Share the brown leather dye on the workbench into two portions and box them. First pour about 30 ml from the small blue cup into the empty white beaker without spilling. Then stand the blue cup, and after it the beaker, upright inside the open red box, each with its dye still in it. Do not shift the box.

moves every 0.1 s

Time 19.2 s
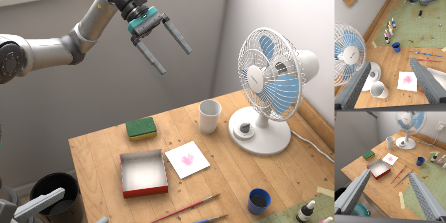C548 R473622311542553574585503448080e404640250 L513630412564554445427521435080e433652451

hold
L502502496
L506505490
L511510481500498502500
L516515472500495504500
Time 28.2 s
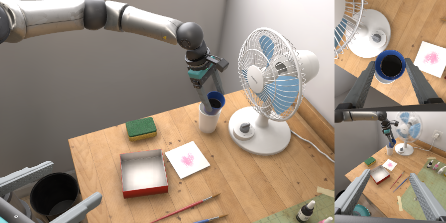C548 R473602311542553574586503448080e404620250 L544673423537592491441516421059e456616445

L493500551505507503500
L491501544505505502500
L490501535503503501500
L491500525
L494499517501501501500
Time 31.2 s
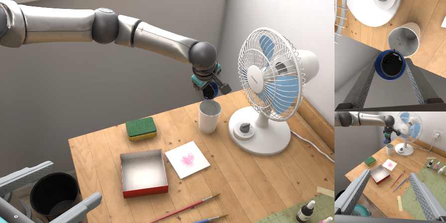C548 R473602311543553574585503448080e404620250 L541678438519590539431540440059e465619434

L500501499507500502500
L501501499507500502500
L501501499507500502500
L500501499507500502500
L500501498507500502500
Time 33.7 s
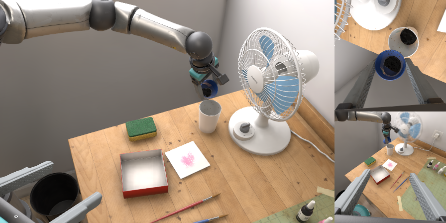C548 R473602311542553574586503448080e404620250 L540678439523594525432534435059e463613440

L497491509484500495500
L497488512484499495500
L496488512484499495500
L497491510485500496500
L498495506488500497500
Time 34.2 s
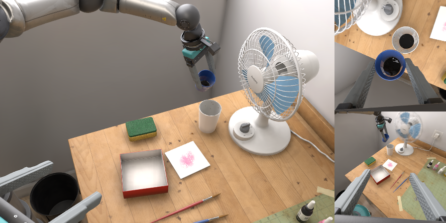C548 R473602311542553574586503448080e404620250 L538672444532595498435521427059e453606450

L500498503492500498500
hold
L500500500499500499500
hold
hold
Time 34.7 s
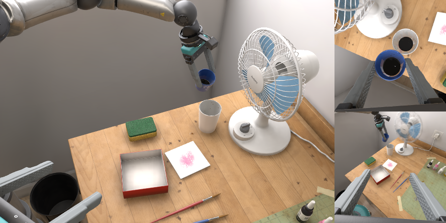C548 R473602311542553574586503448080e404620250 L538672444534594493435518426059e452605452

hold
hold
hold
hold
hold
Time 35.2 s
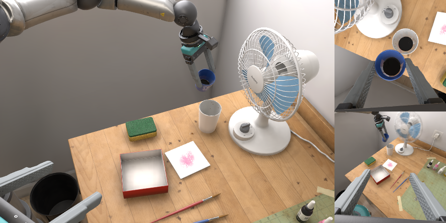C548 R473602311542553574586503448080e404620250 L538672444534594493435518426059e452605452

R500497500e499497500 L500497500e500499500
R500491500e499491500 L500491500e500493500
R499483500e500483500 L499483501e500484500
R499477500e501478500 L500476501e500478501
R500474500e502476500 L500473500e500477501
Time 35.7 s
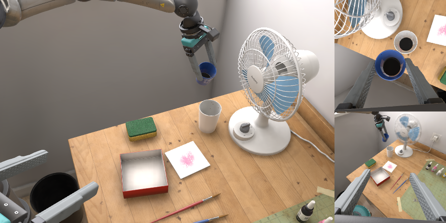C548 R473595311543553574585503448080e405613250 L538665445534594493435518426059e451599452

R500476500e502477500 L500475499e500478500
R500477500e501478500 L500478500e500478500
R500479500e500479500 L500479500e500479500
R500480500e499480500 L500480500e500479500
R500480500e499480500 L499481500e500479500
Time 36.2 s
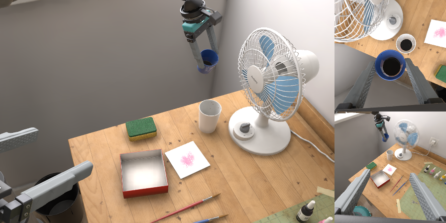C548 R473581311542553574586503448080e405601250 L538652445534594493435518426059e451587452

R500482500e499480500 L500481500e500480500
R500487500e497484500 L500486500e501483499
R500494500
hold
hold
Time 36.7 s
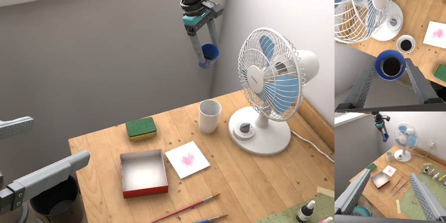C548 R473577311542553574585503448080e404595250 L538647445534594493435518426059e452581452

hold
hold
L495498495
L490498489
L483500482499501500500
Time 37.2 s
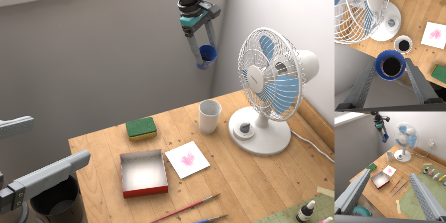C548 R473577311542553574586503448080e404595250 L536647441534594493435518426059e450579453

L476502475497502500500
L469507468495503499500
L465512464493504499500
L464519464493505500500
L466524465493505500500
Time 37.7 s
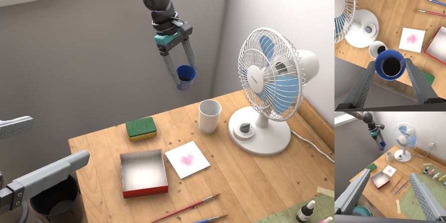C548 R473577311542553574586503448080e404595250 L519654424535592482431513429059e443570458

L469530466493505499500
L471533468492505499500
L471535469492505499500
L471535470493505499500
L471534470493505499500
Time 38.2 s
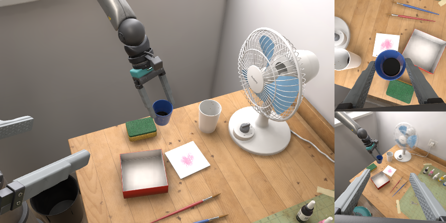C548 R473577311542553574586503448080e404595250 L504672407535588467425506434059e443575458

L471534470493505499500
L469532468493505499500
L468528468494505499500
L471521470496504500500
L475515475497502500500
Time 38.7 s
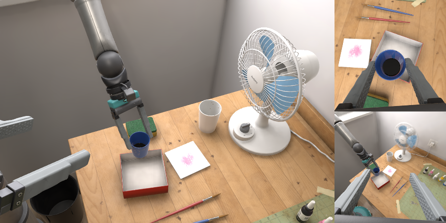C548 R473577311542553574586503448080e404595250 L489687390533583456420500440059e442589456

L482509482
L487504488
L494501494
hold
hold
